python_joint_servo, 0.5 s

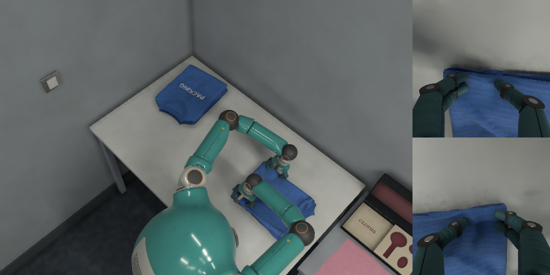R joints 122 12 -86 94 94 -67 -7, 313 201 39, -7 17 -98, -40 90 19, 45, tips 0 -32 145, 12 30 147, -12 31 147. L joints 106 70 -86 98 -89 86 -15, 519 283 34, -7 17 -98, 41 -89 -19, 45, tips 0 32 146, 12 -30 147, -12 -30 147. Torso joints 390. Base. Camera -129 -527 1801, 19 52 -83, 94 -34 0
right.servo_j([2.135, 0.208, -1.507, 1.642, 1.646, -1.162, -0.121])
right.gripper.move(0.045)
right.move_thumb(0.000, -0.032, 0.145)
right.move_index(0.012, 0.030, 0.147)
right.move_middle(-0.012, 0.031, 0.147)
left.servo_j([1.847, 1.227, -1.503, 1.707, -1.555, 1.495, -0.254])
left.gripper.move(0.045)
left.move_thumb(0.000, 0.032, 0.146)
left.move_index(0.012, -0.030, 0.147)
left.move_middle(-0.012, -0.030, 0.147)
torso.move(0.390)
base.move(0.000, 0.000, 0.000)

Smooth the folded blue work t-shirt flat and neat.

right.servo_j([2.135, 0.184, -1.504, 1.620, 1.647, -1.162, -0.120])
right.gripper.move(0.044)
right.move_thumb(0.000, -0.032, 0.146)
right.move_middle(-0.012, 0.030, 0.147)
left.servo_j([1.855, 1.253, -1.526, 1.722, -1.550, 1.478, -0.266])
left.move_index(0.012, -0.031, 0.147)
